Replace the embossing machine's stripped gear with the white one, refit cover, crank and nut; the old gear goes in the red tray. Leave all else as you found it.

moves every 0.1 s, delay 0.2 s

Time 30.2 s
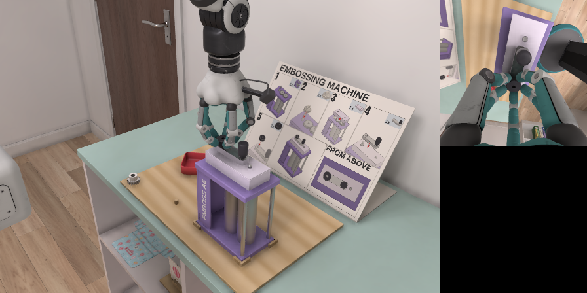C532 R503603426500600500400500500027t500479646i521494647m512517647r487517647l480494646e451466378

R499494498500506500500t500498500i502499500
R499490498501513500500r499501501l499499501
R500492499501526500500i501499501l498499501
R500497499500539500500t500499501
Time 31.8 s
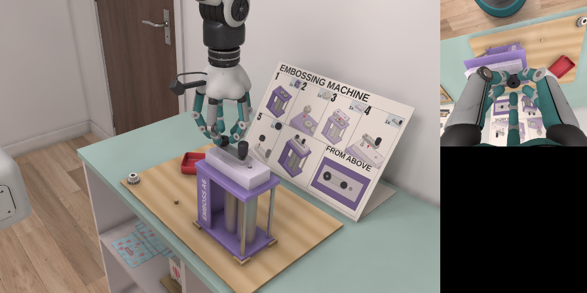C532 R503600426500600499551500586035t500474647i524492647m515521646r485521647l475492647e450465377

R500499498501553500500
R500499498500553500500
R500499498500552500500
R499499499500552500500
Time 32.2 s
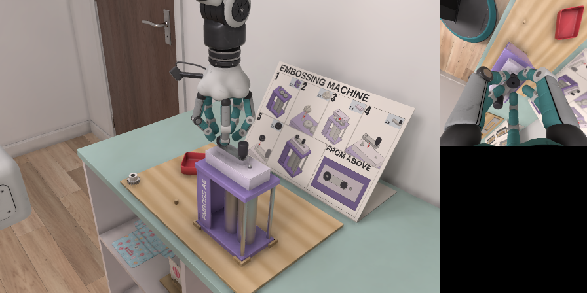C532 R503600426500600500596500527035t500474647i524492647m515521646r485521647l475492647e450465377

R499499499500553500500
R500499499500553500500
R500499498501552500500
R500499498501552500500
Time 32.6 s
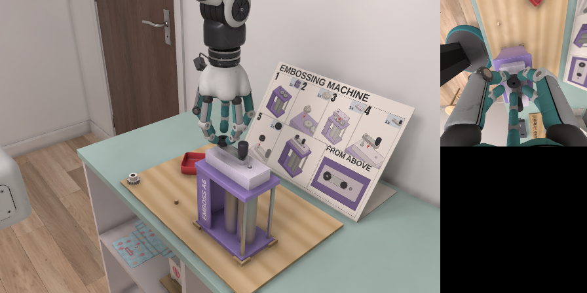C532 R503600426500600500588500452035t500474647i524492647m515521646r485521647l475492647e450465377

R500499498500553500500
R500499499500553500500
R500500499500552500500
R499499499500549500500
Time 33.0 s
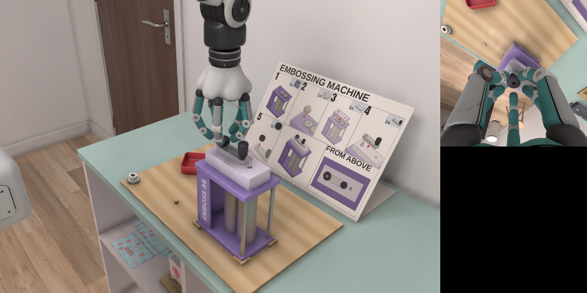C532 R503600426499600500529500404035t500474647i524492647m515521646r485521647l475492647e450465376

R500500499500543500500
R500505499500530500500
R500510498500517500500
R500507498500507500500
